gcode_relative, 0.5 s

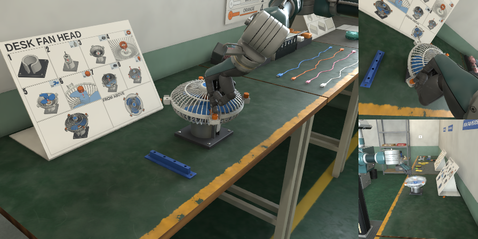R 434 92 131, 1 1 -100, 97 -23 0, 0, tips 21 44 80, 17 50 125, 6 44 74, -10 40 66, -22 39 60. Base. Camera -6 750 478, 58 -69 -43, -76 -65 2

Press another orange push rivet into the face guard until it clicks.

G91 G1 X5.4 Y-45.0 Z43.9 A-0.6 B0.1 C0.0 S0.0
M100 (index) 0.2 -2.6 -0.8
